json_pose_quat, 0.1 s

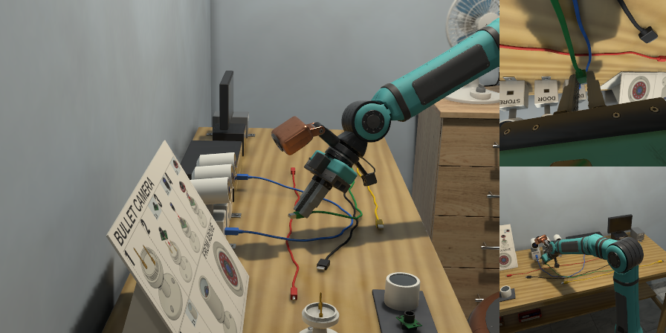R 596 507 73, 41 49 -77, -77 64 1, 14. Base. Camera 117 1820 617, 40 -86 -31, -91 -42 1
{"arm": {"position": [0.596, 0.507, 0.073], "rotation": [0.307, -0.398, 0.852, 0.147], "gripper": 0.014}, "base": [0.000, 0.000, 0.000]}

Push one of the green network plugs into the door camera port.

{"arm": {"position": [0.625, 0.502, 0.073], "rotation": [0.321, -0.317, 0.885, 0.116], "gripper": 0.000}}
